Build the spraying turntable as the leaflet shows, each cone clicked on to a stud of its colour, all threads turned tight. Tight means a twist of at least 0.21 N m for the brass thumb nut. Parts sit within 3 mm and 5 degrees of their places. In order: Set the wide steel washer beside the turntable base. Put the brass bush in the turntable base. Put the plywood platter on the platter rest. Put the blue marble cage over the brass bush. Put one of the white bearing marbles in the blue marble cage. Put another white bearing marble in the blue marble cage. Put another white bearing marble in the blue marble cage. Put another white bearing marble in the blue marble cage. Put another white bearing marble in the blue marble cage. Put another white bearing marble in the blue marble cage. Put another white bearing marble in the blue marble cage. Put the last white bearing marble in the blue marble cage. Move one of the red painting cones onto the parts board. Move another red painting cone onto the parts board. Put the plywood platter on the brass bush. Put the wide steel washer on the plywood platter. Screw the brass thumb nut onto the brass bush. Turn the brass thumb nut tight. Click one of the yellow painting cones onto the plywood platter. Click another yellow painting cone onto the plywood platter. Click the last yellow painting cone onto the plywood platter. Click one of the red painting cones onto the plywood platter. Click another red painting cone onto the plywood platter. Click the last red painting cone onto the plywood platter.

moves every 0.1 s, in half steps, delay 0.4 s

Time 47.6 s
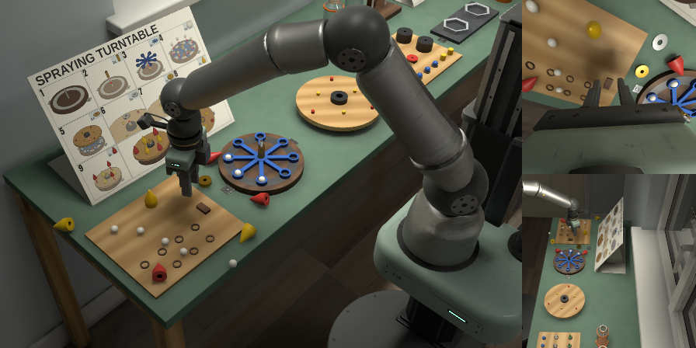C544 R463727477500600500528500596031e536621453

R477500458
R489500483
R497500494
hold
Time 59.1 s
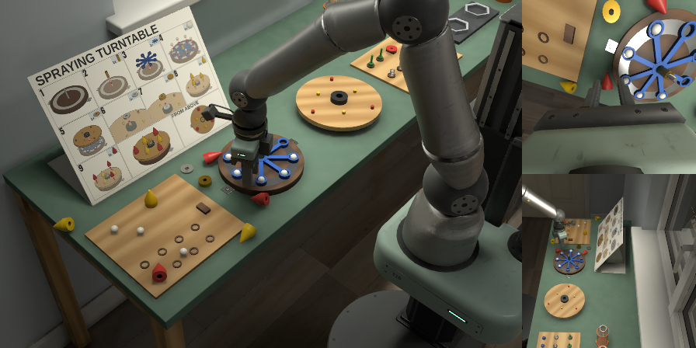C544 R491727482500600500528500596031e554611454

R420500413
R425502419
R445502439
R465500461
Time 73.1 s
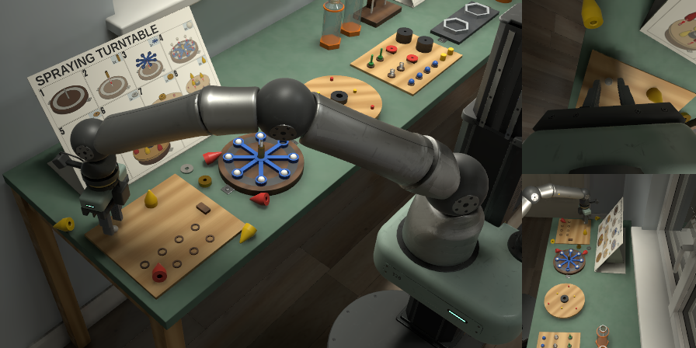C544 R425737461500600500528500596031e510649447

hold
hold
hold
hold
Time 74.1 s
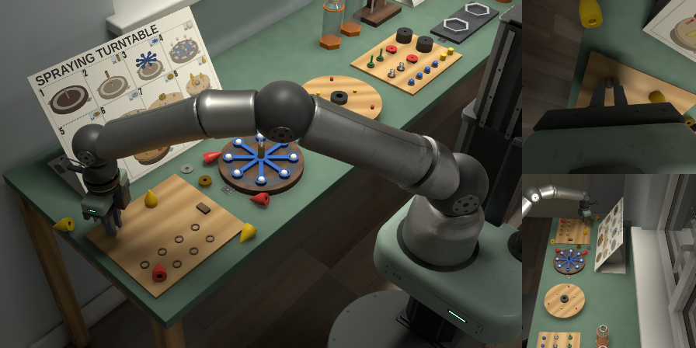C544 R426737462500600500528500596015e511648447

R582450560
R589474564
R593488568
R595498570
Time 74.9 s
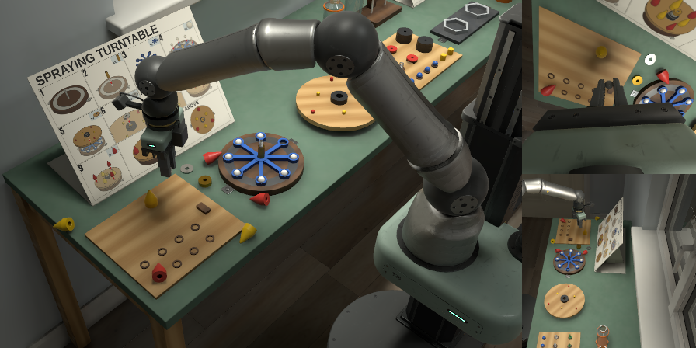C544 R459717486499600500528500596015e536621455

R595500570
R595500570
R593502568
R592512567
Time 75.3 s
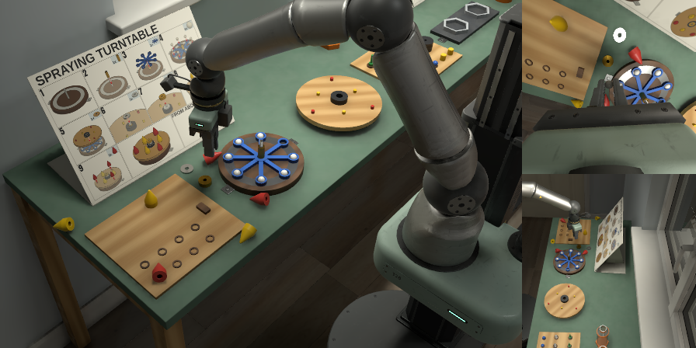C544 R480717501499600500528500596015e548614460

R589528564
R575550555
R557564542
R535558525
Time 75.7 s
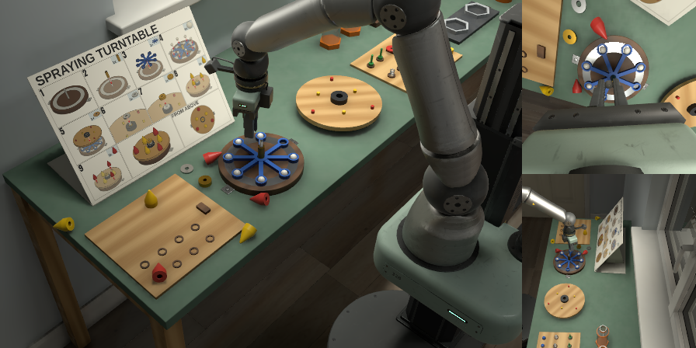C544 R498717515499600500528500596015e556611464

R518542513
R507530504
R501524501
R500514500
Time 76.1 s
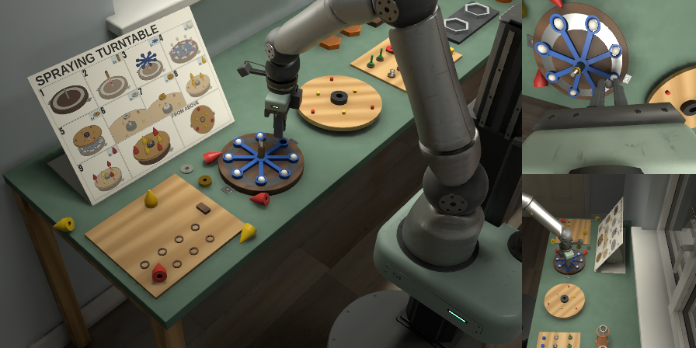C544 R513729526500600500528500596015e556611470

R500504500500500500508
hold
hold
hold
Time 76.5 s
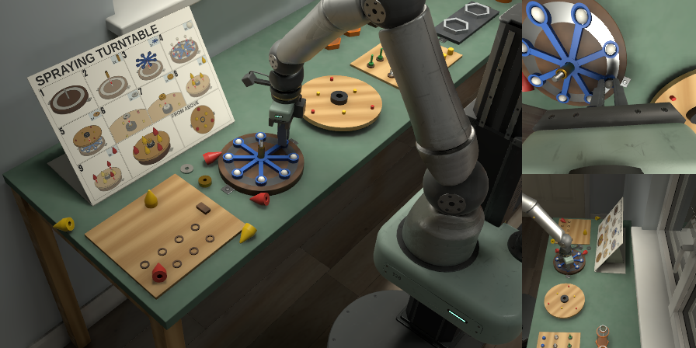C544 R515735527500600500528500596015e552614473

hold
R493472498500498500519
R483444497499494499500
R463426491499486499500
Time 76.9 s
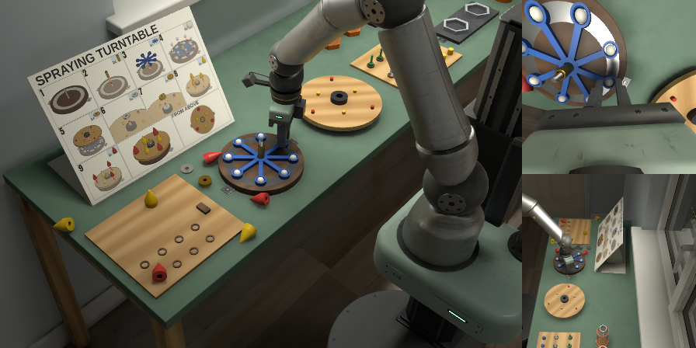C544 R515735527500600500528500596023e552614473

R438426485500478497500
R416444478500470497500
R400470477500462497500
R396492475499460496500
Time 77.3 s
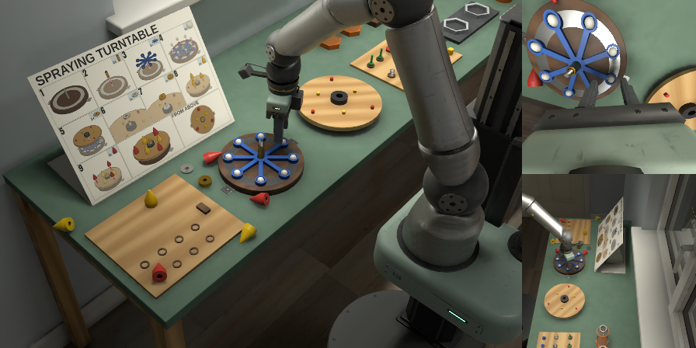C544 R512727526500600500524500597042e555612471

R396506475500460497500
R407530478500464497500
R424548481500470497500
R448548489500482500500
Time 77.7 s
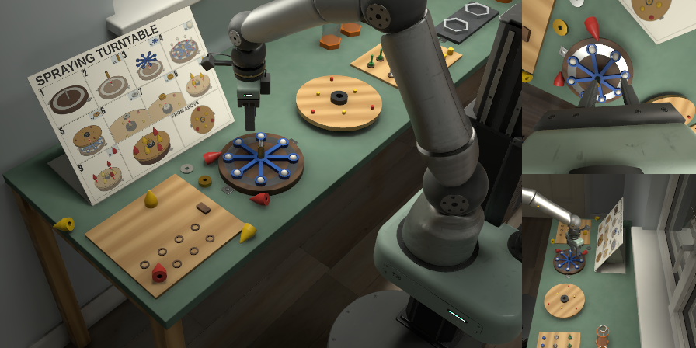C544 R493717521503600500499500600042e552613468

R470534492501490501500
R487516495
hold
R501500501
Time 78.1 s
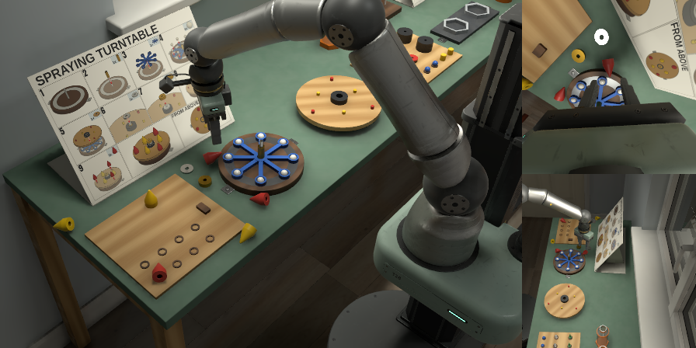C544 R473725516505600501474500596042e535623470

R501500501500500500500
hold
hold
R500520500500502500500
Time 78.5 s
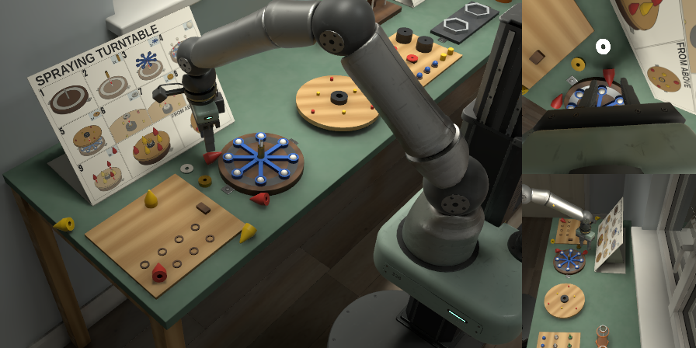C544 R471727516505600502471500596042e534624471

R500542500
R501550501
R501544501
R500536500
R500524500
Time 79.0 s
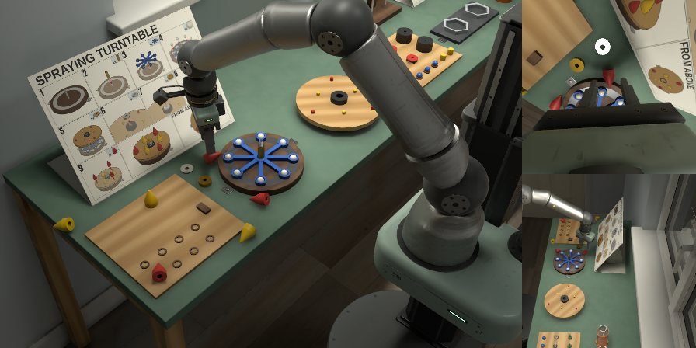C544 R471730516505600502472500596042e533625471

R500512500
hold
R501500499
R501500499500502500482
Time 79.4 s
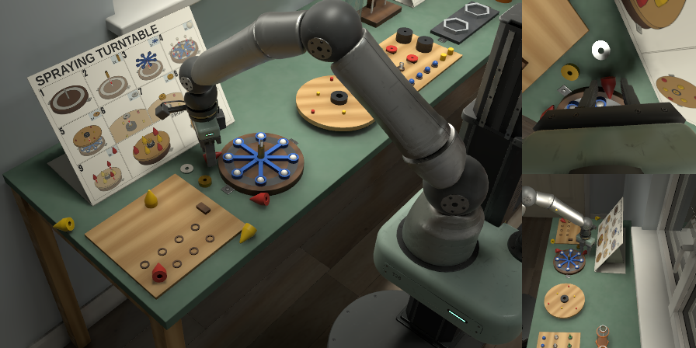C544 R472739516505600502472500596042e529628472

R500500500
R500500500500500500500
hold
hold
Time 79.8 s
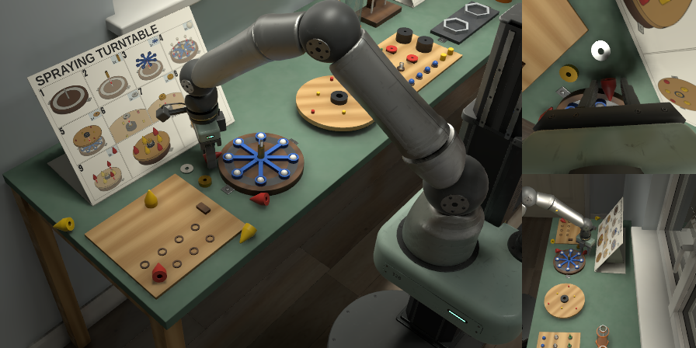C544 R472740516505600502473500596027e529629472

hold
R502472487500496494500
R503448469505490485500
R511456442513478471500
R521478421522468454500
R530488404528462445500
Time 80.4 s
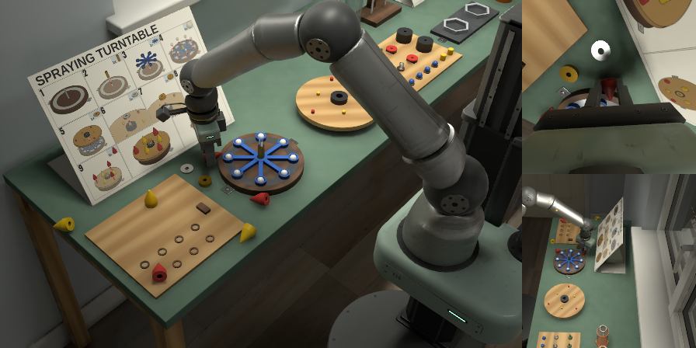C544 R472740516505600502473500596026e529629472

R532492397534460443500
R529492395539458443500
R523494400541458447500
R519510410539464457500
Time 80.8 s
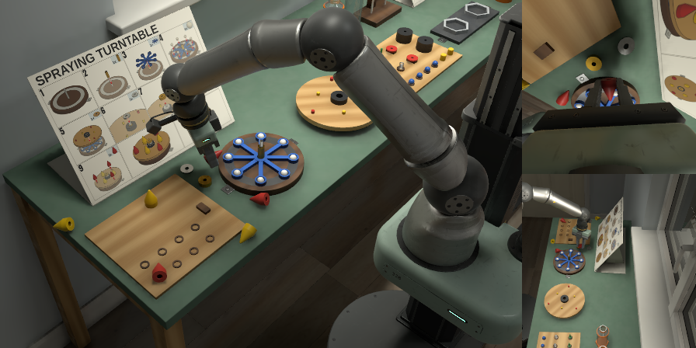C544 R475731502530594517455499589026e526629456

R514528425533472465500
R509538452520482478500
R505538476510492490500
R503522492
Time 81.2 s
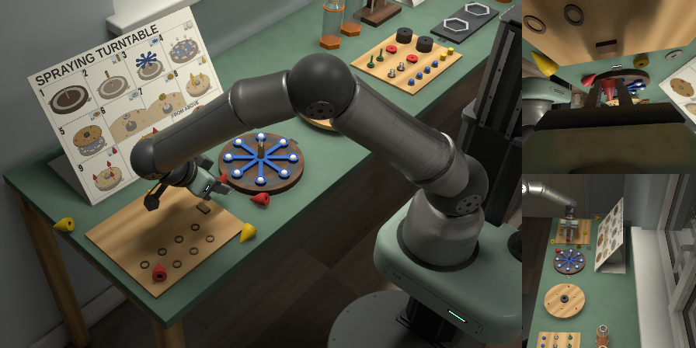C544 R481730482551570550431499572026e522635438

R500508497500498500515
hold
R500500500500500500500
hold
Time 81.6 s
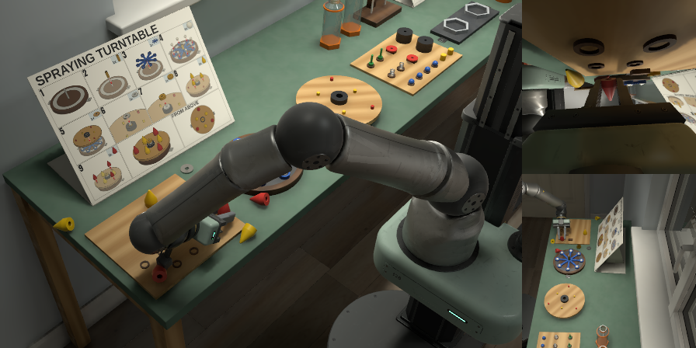C544 R483737470553550568421500561026e518645425

hold
hold
R501466501
R504432504496500501460
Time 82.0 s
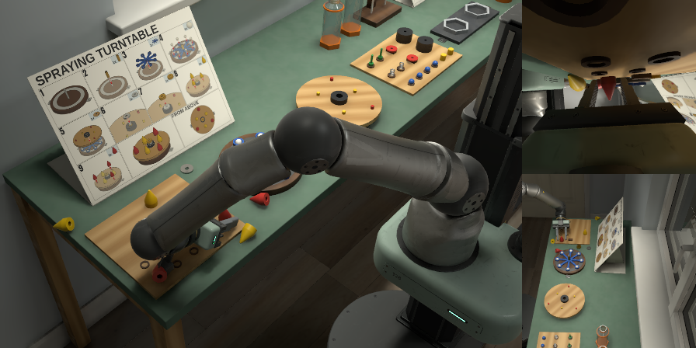C544 R483738470552550569420500561041e518646424

R521428513474498519460
R539444526451494536460
R550470532440492544500
R550498529435494545500
R548508526434494544500
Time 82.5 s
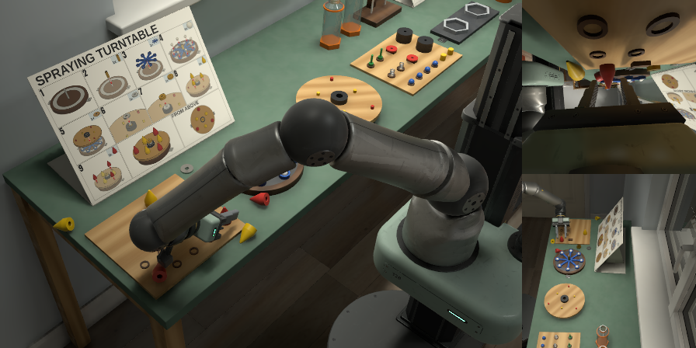C544 R484730470552551568420500561041e521641426

R545506524435492543479
R535502519448494536500
R525500515463496525500
R511500506481498512500
